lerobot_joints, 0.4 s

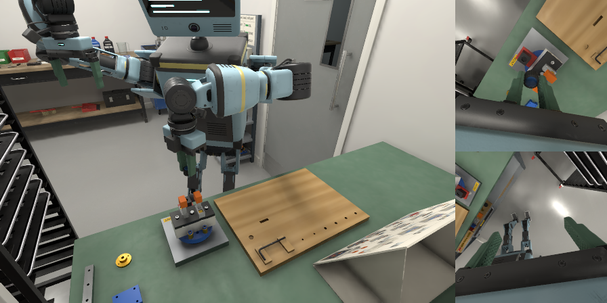R joints 138 47 -84 98 117 -115 58, 410 -257 410, 0 0 -100, 0 -100 0, 110. L joints 122 21 -98 85 -75 89 34, 511 85 219, 0 0 -100, 48 88 0, 24. Torso joints 481. Base. Camera 1008 296 603, -83 -16 -53, -19 98 0
{"right_j1.pos": 137.8, "right_j2.pos": 47.0, "right_j3.pos": -83.8, "right_j4.pos": 97.8, "right_j5.pos": 117.5, "right_j6.pos": -114.8, "right_j7.pos": 58.2, "right_grip.pos": 100, "left_j1.pos": 121.7, "left_j2.pos": 21.3, "left_j3.pos": -98.2, "left_j4.pos": 84.9, "left_j5.pos": -75.0, "left_j6.pos": 88.8, "left_j7.pos": 33.5, "left_grip.pos": 22, "t1.pos": 481.0, "forward.pos": 0.0, "left.pos": 0.0, "turn_left.pos": 0.0}

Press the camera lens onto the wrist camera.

{"right_j1.pos": 138.2, "right_j2.pos": 47.0, "right_j3.pos": -83.5, "right_j4.pos": 97.8, "right_j5.pos": 117.6, "right_j6.pos": -115.1, "right_j7.pos": 58.3, "right_grip.pos": 100, "left_j1.pos": 118.1, "left_j2.pos": 18.8, "left_j3.pos": -102.3, "left_j4.pos": 86.0, "left_j5.pos": -77.9, "left_j6.pos": 82.3, "left_j7.pos": 41.9, "left_grip.pos": 0, "t1.pos": 479.4, "forward.pos": 0.0, "left.pos": 0.0, "turn_left.pos": 0.0}
